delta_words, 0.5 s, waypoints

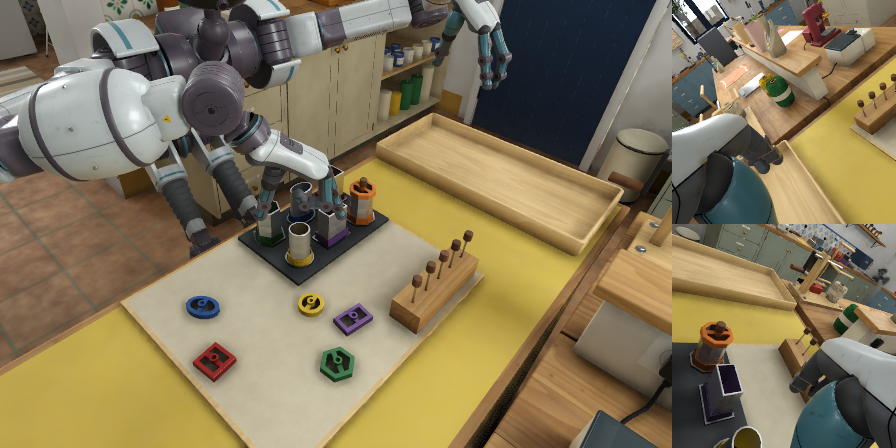R -39 493 614, 1 100 1, 100 -1 4, 84, tips 21 -13 152, 21 128 153, 8 55 97. L 291 356 954, 0 100 0, -62 0 78, 119, tips 21 14 152, 30 -130 154, 6 -130 154. Camera 651, 3 64 76, 100 -4 0

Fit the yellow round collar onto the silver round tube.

R right 2 near 10 close 12t500511501i500494501m500500496 L right 0
